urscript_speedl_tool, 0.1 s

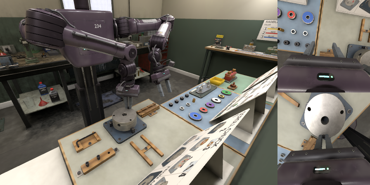R -50 416 585, 0 100 0, -98 0 19, 11. L 158 372 657, 32 88 -34, -73 0 -69, 60. Base. Camera 1375, 1 49 87, 100 -1 0

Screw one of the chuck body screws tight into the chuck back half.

speedl(in_tool([0.000, 0.000, 0.000, 0.00, 0.00, 2.07]), a=5) # right
rq_move(255) # right
speedl(in_tool([0.000, 0.000, 0.000, 0.00, 0.00, 0.00]), a=5) # left
rq_move(116) # left
set_base([0.000, 0.000, 0.00])
